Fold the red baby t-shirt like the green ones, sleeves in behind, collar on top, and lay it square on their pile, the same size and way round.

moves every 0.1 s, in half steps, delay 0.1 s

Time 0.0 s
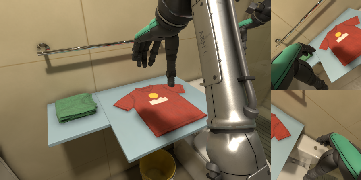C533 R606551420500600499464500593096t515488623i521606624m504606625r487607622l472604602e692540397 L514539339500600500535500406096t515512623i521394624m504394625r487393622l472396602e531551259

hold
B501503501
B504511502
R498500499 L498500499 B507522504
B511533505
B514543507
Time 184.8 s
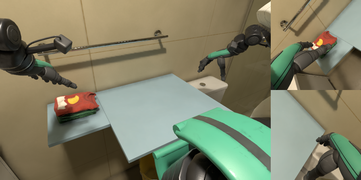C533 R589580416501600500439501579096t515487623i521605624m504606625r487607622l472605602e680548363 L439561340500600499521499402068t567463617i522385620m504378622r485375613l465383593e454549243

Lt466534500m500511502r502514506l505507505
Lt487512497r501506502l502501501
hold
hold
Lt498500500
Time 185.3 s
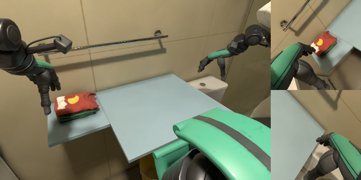C533 R589580416501600500439501579096t515487623i521605624m504606625r487607622l472605602e680548363 L439561340500600499521499402096t516513623i521394624m504393625r488393622l472396602e454549243

hold
hold
hold
hold
hold
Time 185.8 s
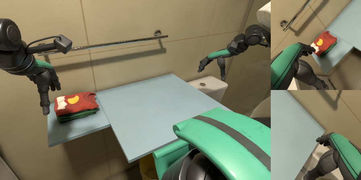C533 R589580416501600500439501579096t515487623i521605624m504606625r487607622l472605602e680548363 L439561340500600499521499402096t515512623i521394624m504393625r488393622l472395602e454549243

hold
hold
hold
hold
hold
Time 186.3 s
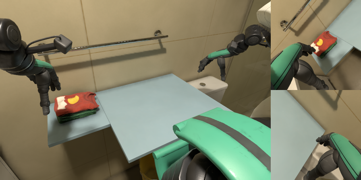C533 R589580416501600500439501579096t515487623i521605624m504606625r487607622l472605602e680548363 L439561340500600499521499402096t515512623i521394624m504393625r488393622l472395602e454549243

done
